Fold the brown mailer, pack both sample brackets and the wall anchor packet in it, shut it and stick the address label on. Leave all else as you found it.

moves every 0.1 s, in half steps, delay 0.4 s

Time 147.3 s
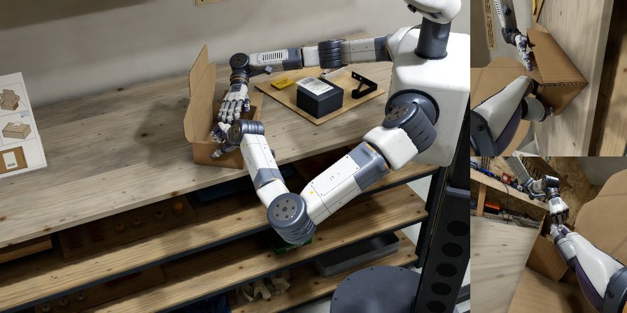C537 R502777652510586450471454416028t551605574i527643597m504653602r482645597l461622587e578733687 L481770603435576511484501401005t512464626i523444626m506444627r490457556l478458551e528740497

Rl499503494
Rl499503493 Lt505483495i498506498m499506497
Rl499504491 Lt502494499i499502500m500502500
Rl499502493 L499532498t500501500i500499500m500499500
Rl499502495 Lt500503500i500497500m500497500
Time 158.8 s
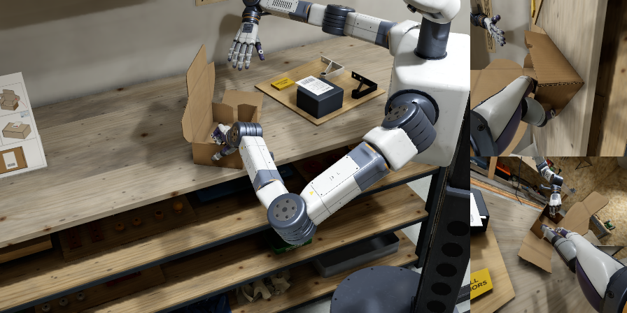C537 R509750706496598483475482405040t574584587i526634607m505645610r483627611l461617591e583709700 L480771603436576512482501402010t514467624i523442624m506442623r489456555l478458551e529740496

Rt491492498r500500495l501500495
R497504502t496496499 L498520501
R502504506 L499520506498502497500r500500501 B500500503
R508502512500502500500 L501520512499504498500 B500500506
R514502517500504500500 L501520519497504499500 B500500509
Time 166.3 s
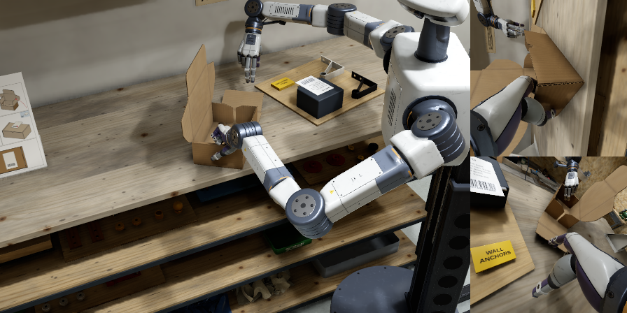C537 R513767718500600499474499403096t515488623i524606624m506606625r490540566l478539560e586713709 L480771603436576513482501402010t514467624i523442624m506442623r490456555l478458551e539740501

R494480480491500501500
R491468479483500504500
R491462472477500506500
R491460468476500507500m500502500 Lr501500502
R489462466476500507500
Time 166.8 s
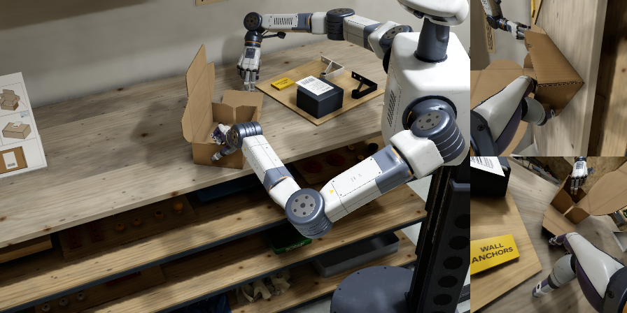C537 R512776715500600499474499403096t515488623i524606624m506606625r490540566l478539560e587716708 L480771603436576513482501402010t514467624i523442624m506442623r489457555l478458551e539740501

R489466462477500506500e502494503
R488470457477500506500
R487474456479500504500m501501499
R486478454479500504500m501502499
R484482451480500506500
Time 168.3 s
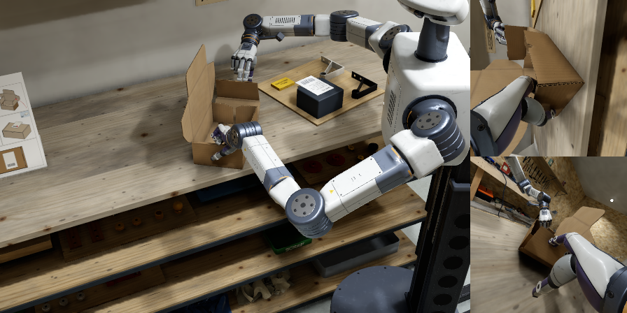C537 R505757685487588454477452415096t515488623i524605624m507607625r490540566l478539560e590718709 L480771603436576513482501402010t514467624i523442624m506442623r489456555l478458551e539740501

R458492408512500547500t500507500i500500499m500495500e515500504
R463510419512500547500i500503498m500494500e508506502
R466524431512500547500t500506500i500504498m500494500e508518497
R472534447514502543500t500506500i500504498m500495500 Lr500501501
R479538458517506537500t500506500m500495500
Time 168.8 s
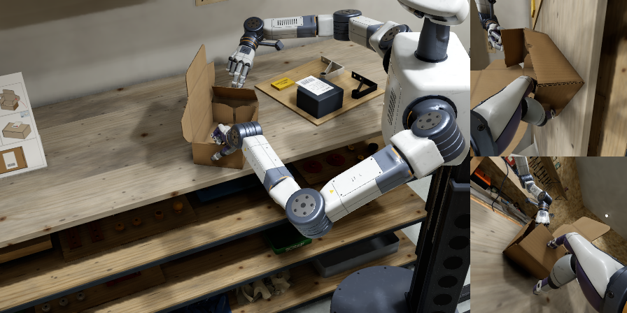C537 R498753671466584458490452413091t515492624i524596627m506601625r490540566l478539560e592718709 L480771603436576513482501402010t514467624i523442624m506442623r489456555l478458551e539740501

R488540464520510523500t500506500i501508497m500495500
R493538468523514509500t500506500m500495500
R498534479520516501500t500506500m500495500
R502528492518514498500t500505500m500495500
R504526499515512497500t500505500m500495500
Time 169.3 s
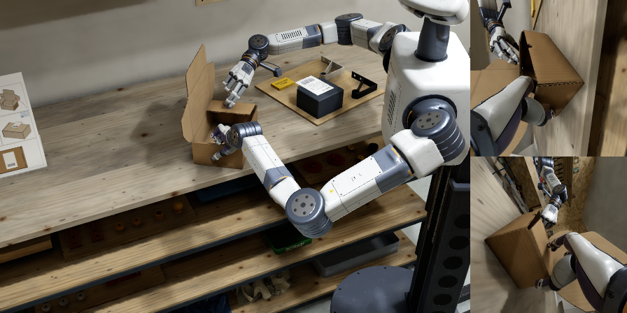C537 R490759656436571470504463407076t515503624i523595627m506592625r490540566l478539560e595721709 L480771603436576513482501402010t514467624i523442624m506442623r489457555l478458551e539740501

R503520501514512496500t500505500m500495500
R503518501514514496500t500504500m500495500 Lr499500501
R501512502514514496500t500504500m500501500
R501510502516512494500t500503500
R501508502516512494500t500503500 Lt500497499
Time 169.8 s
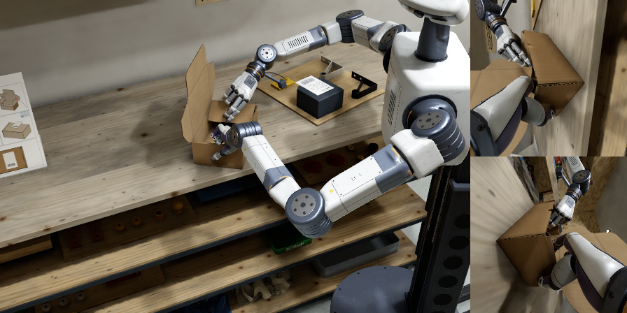C537 R491766653433574489492479403066t515511624i523600626m506584625r490540566l478539560e596720710 L480771603436576512482501402010t514467624i523442624m506442623r489457555l478458551e539740501

R502508503514510496500t500503500
R502506503511510498500
R501504504511510498500t500502500e497486502 Lr501500501
R499500506511508498500t500498500m501500500
R499498510508506497500t500505500i500501500m500496500r500500499l500500499
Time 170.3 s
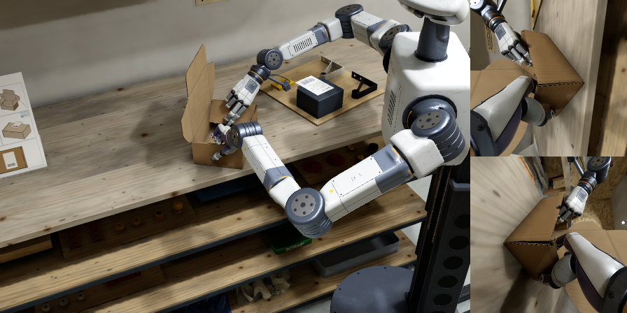C537 R492769654436576507481492402062t515516624i524599626m506585625r490540566l478539560e596715711 L480771603436576512482501402010t514467624i523442624m506442623r489456555l478458551e539740501

R500500514m500495500r500500498l500500498 Lt501497500
R500500514r500500497l501500498
R500500514l501501498
R499502513 Lr500501501
R498502508
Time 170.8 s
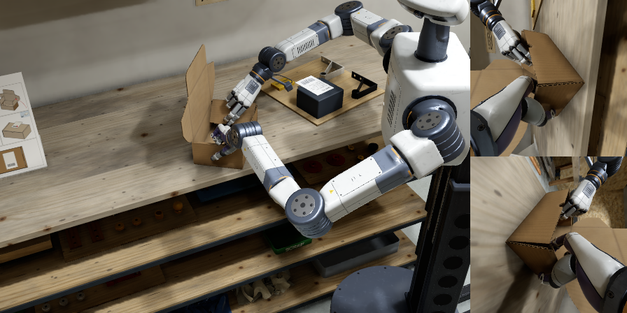C537 R493768656438576517474500403060t515519624i524600626m506588625r490540566l478539560e595713711 L480771603436576512482501402010t514467624i523442624m506442623r489456555l478458551e539740501

Lt500498499
hold
hold
hold
hold
hold
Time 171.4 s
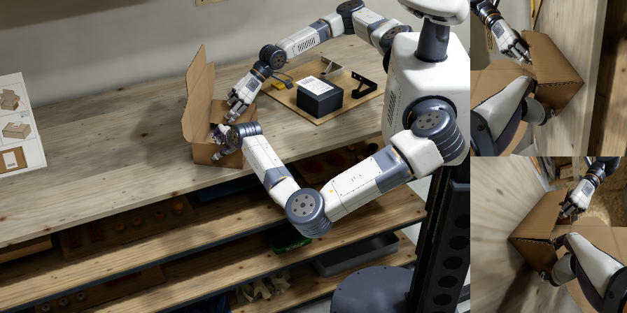C537 R493768658438576517474500403058t515522624i524601626m506588626r490540563l479540557e597712712 L480771603436576512482501402010t514467624i523442624m506442623r489456555l478458551e539740501

Lr499501502
hold
hold
Lr500500501
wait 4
Lr501500501
hold
hold
Lr500501501
Rt500494500i499501499m499498499
Rt501509500i498502499m498501500
Rt502518500i499488503m498493500
Ri500483503m499489501
Ri501485503m498493503
R497504502t501509499m499492503
Rt501513496m500492502
Rt502516494m501489500
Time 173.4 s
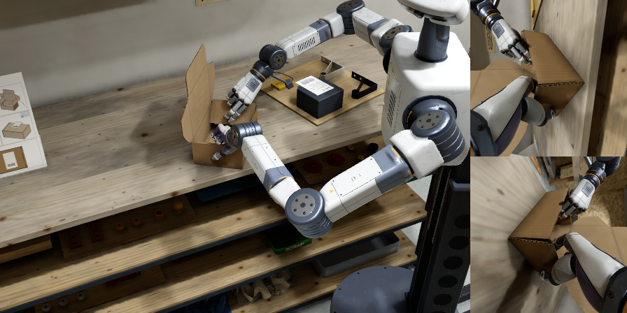C537 R493768658438576517474500403050t516528625i522599626m504588625r490540563l479540557e597712712 L480771603436576512482501402010t514467624i523442624m506442623r489457555l478458551e539740501

Rt501514495i500496500m501488499 Lt500497500
Rt501513494i500496500m500488498
Rt500512495
hold
hold
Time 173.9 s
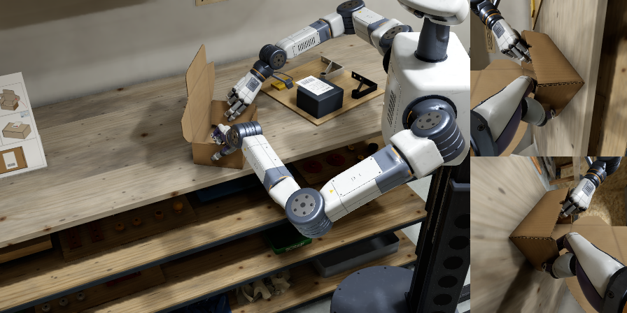C537 R493768659438576518474501404025t517540624i523585629m503576629r490540563l479540557e597712712 L480771603436576512482501402010t514467624i523442624m506442623r489457555l478458551e539740501

Rt498499501i499507498m501497497
Rt497500501i499488500m502487496
Rt497502500i499483499 Lr500500502
Rt498507498i500485499m501489497 Lt500497499
Rt499510496i500483498
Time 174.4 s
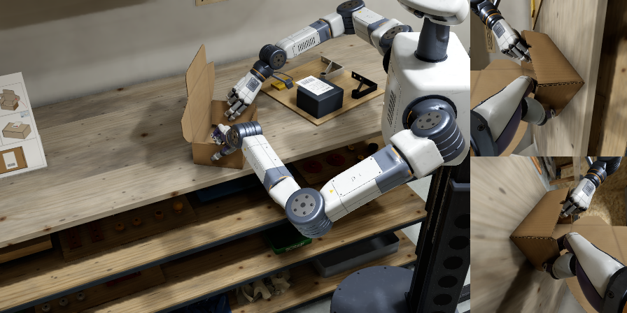C537 R493768659438577517474501403022t516540624i523581629m503574629r490540563l479540557e597712712 L480771603436576512482501402010t514467625i523442624m506442623r489457555l478458551e539740501

Rt498510496i500483497m500492496 Lt500498499
Rt498510496m501491497
Rt498513495i499484497m501492497
Lr500500501
hold
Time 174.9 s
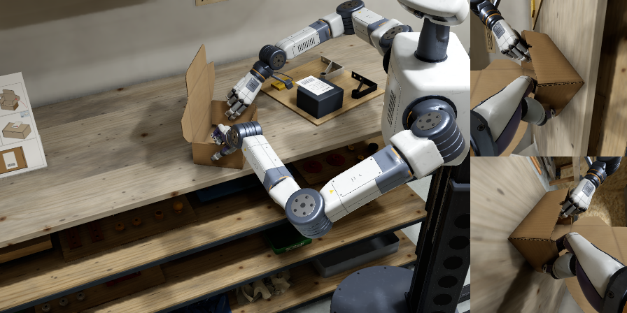C537 R493768658438576517474500403018t514536625i523572629m504568627r490540563l479540557e596712712 L480771603436576512482501402009t514467624i523442624m506442623r489456555l478458551e539740501

hold
hold
R498508504t499502500i499493499m500497499
R496514505t501500500i500501500m500499500
R496516505t500499500m500501500
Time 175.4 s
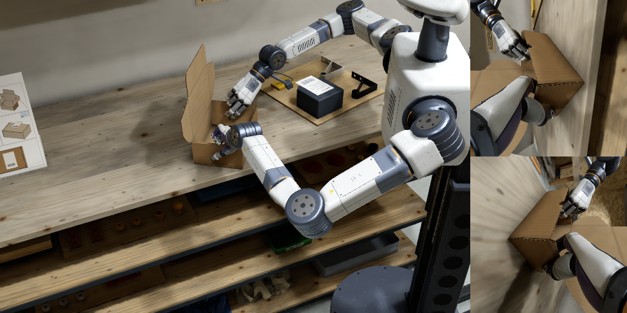C537 R493768658438576517474500403017t513536624i523570629m505566626r490540563l479540557e596712712 L480771603436576513482501402010t514467624i523442624m506442623r489456555l478458551e539740501

R499522506
R499524506 Lr499501501
R499526506501500497500
R499532506t500502500 Lt501498499
R499534506i500497500m500498500
R502534506 Lr500501500
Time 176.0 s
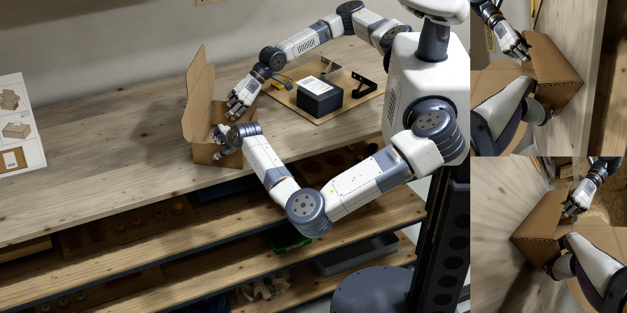C537 R493769658437576517474500403021t513534625i523573629m505568626r490540563l479540557e596712712 L480771603436576512482501402010t514467624i523442624m506442623r489456555l478458551e539740501

R502534506t501503499r501500503 Lr501501500
Rr501500504
Ri499497499
Rt501504498i499496499m500498499
Rr500499505
Rm500497499 Lt500499500
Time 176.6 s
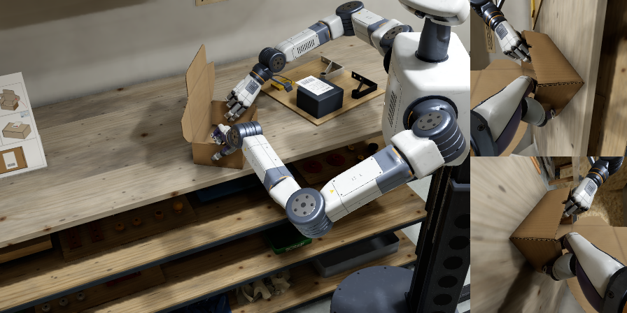C537 R492770658437576517474500403021t513534625i523572629m505568627r490541560l479540557e596713711 L480771603436576512482501402010t514467624i523442624m506442623r489457555l478458551e539740501

Rt503514496i499477494m501491497r500499506l500499501
R502530506t505528489i498470491m501484494r501500503l500500499
R502528506t507538481i496467488m500480491r501500500l500500498
R503526508r500501498l501501498
R503524508r500501498l501501498 Lt500498500
R503520508l501501498
R503518505r500499499l500501498
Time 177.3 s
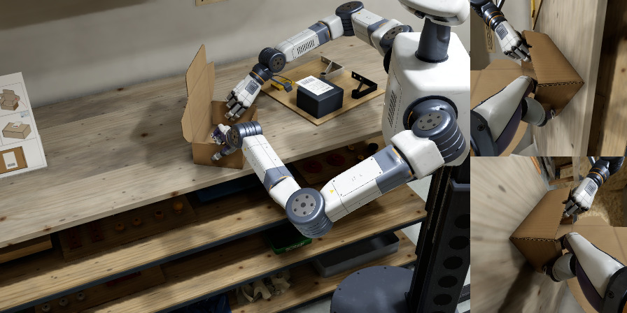C537 R492770657437576517474500403013t513535624i524565628m506562625r490542560l478540557e596713711 L480771603436576512482501402010t514467624i523442624m506442623r489457555l478458551e539740501

R503516505
R502514503m501487493r500499499l500500498
R502512503
R502510503
R502508503r500499499l500501498
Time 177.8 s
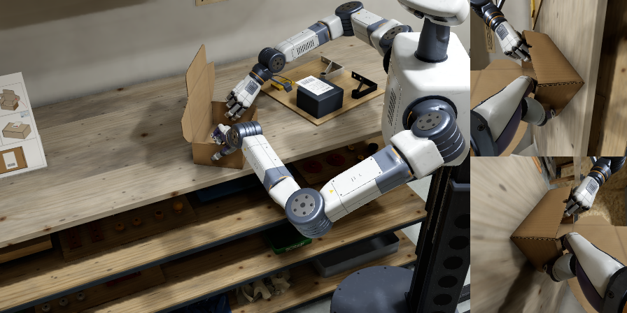C537 R492770658437576518473501404008t513537623i527561627m504559624r489544557l478541554e596713711 L480771603436576512482501402010t514467624i523442624m506442623r489457555l478458551e539740501

R502506503
R501504502
R501502502
Lt499498499r500500501
hold
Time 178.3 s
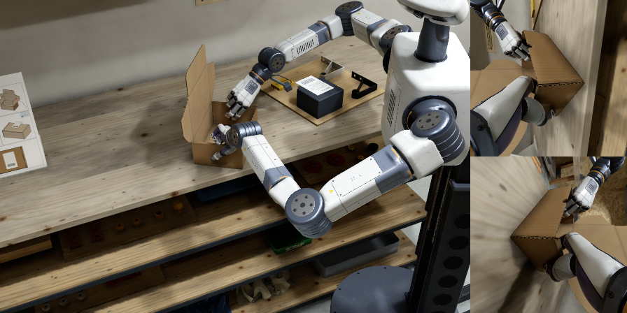C537 R492770658438576518474501404007t514538623i527560627m507560624r490544556l478542551e596713711 L480771603436576512482501402010t514467624i523442624m506442623r489457555l478458551e539740501

Rt506533483m498486492
hold
R498504501t506530485i493478491m499488494
R498510501t505525489i493481492m501491495 Lt500497499
R498518501t504521491i493483493m501492496
R498524501t504518493i493485494m500494497
R498530501t504516494i496486495
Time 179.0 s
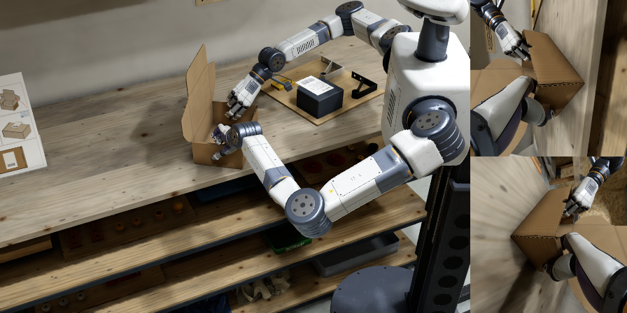C537 R492770658438576517474500404007t514538623i528560627m504560624r489544556l478542550e596713712 L480771603436576512482501402010t514467624i523442624m506442623r489456555l478458551e539740501

Rt504514495i497487495m500495498 Lt500498500
R499530503t503515495i497488496m500497499
Rt503514495 Lr500501500
Rm500498499
Rt503513496i498489496
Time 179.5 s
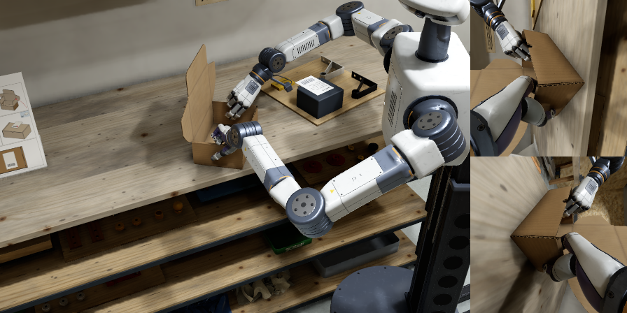C537 R492770658437576517474500404007t514537623i525560626m506560623r489544555l478542550e596713711 L480771603436576512482501402009t514466624i523442624m506442623r489456555l478458551e539740501

R499530503t501507498i499494498m500499499
R499532503t499500500i500499500m500499500
Rt500499500i500502500m500502500
Rt500499500 Lr500501499
R501534504
hold
R502534503
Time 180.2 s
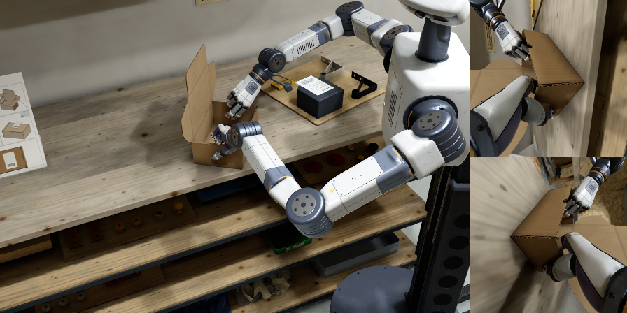C537 R492770658437576517474500404009t514536624i525560626m506560623r489544555l478542550e596713711 L480771603436576512482500402009t514467624i523442624m506442623r489456555l478458551e539740501

R502536503t501502499i499499500
Rm500499500r500501502
Rt501503499m500496500
Ri500498499
L497516499t501498499
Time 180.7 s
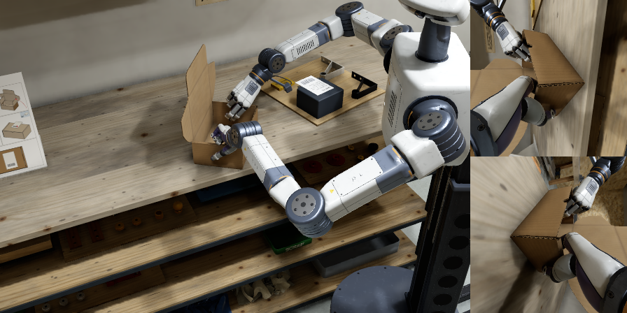C537 R492771658437576517474500404013t513534624i525562626m506562623r489543554l477542550e595713711 L480771603436576512482500402010t514467624i523442624m506442623r489456555l478458551e539740501

Rt501504499
Rt502505499i499494498m500499500r501497512l501497509
R502530506t504519494i497487496m500493498r501497509l502497507 Lt501498500
Rt505531486i496481493m499487494r501498507l501499504 Lr500501500
R501530504t506534483i496479491m499484492r500501502l501501498
R501528504t506535482i496478491m499483492r500501500
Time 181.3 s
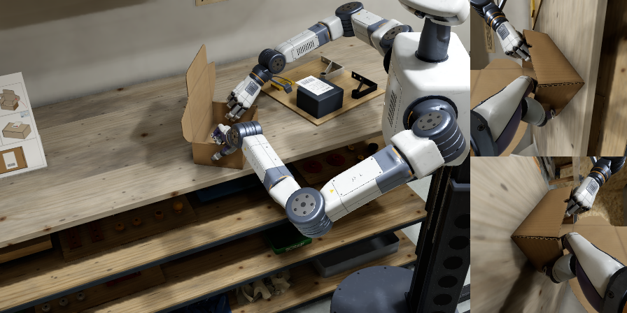C537 R492771658437576517474500403012t513534624i525562626m506560624r489544554l477542550e595714711 L480771603436576512482500402010t514467624i523442624m506442623r489456555l478458551e539740501

R501526504r500501500l501501498
R501524504m499488494l500501498
R501520504r500499500
hold
R502518503l500501498 Lt500498499
